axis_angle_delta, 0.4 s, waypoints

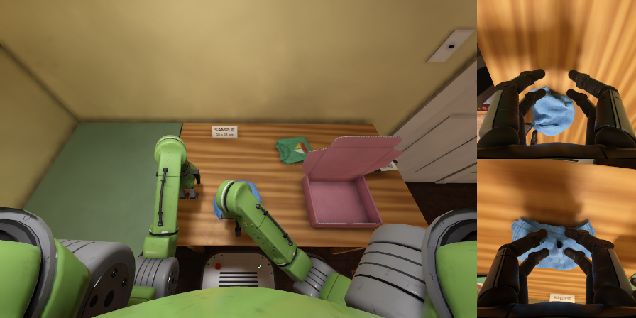R 303 7 76, 16 -1 -99, -11 99 -3, 26, tips 18 -21 146, 18 21 147, -18 21 147, -18 -21 146. L 385 179 104, 2 -2 -100, 100 0 2, 35, tips 18 26 146, 18 -26 147, -18 -26 146, -18 26 147. Base. Head 0 57. Camera 101 1 754, 54 0 -84, 0 -100 0

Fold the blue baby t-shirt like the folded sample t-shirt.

right position: 0.3 0.7 -0.2; rotation: 0.21 0.19 -0.96 6.6; gripper: 2.6; thumb: 0.0 0.0 0.0; index: 0.0 0.0 0.0; middle: 0.0 0.0 0.0; ring: 0.0 0.0 0.0
left position: 0.9 0.3 0.1; rotation: 0.47 0.88 0.03 1.6; gripper: 3.5; thumb: 0.0 0.0 0.0; index: 0.0 0.0 0.0; middle: 0.0 0.0 0.0; ring: 0.0 0.0 0.0
head: 0.1 0.0
